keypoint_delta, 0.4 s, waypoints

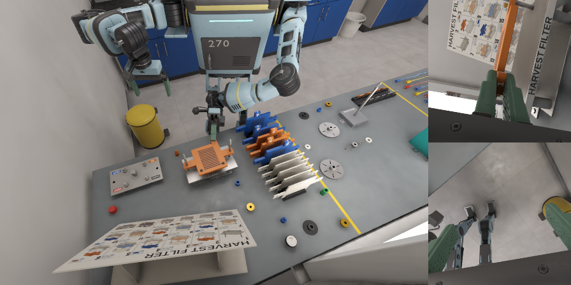R -249 487 580, 0 100 0, -100 0 5, 110. L -26 634 459, -5 6 -100, -3 100 6, 9. Base. Camera 726, -3 82 57, 100 4 0

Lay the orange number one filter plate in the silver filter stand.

R500500500 L499527500502492500502510500 B500500500
